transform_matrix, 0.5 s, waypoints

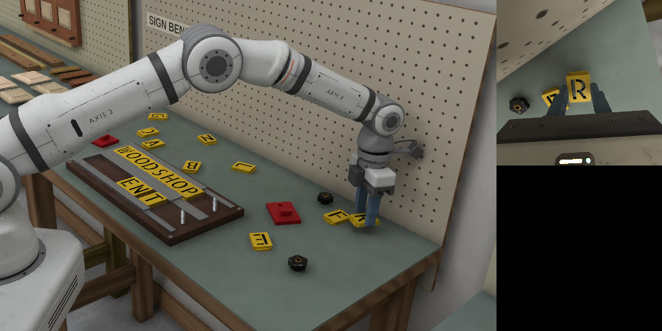R 361 -651 39, 1 -1 -100, -93 -37 0, 37. Base. Camera -721 -470 651, 90 6 -43, 9 -99 6
matrix: 0.368 -0.930 0.006 0.361 -0.930 -0.368 -0.005 -0.651 0.007 -0.003 -1.000 0.039; gripper: 0.037
base: 0.000 0.000 0.000

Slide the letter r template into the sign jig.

matrix: 0.508 -0.861 -0.016 0.349 -0.861 -0.509 0.028 -0.512 -0.032 0.000 -0.999 0.079; gripper: 0.029
base: -0.001 0.000 -0.001
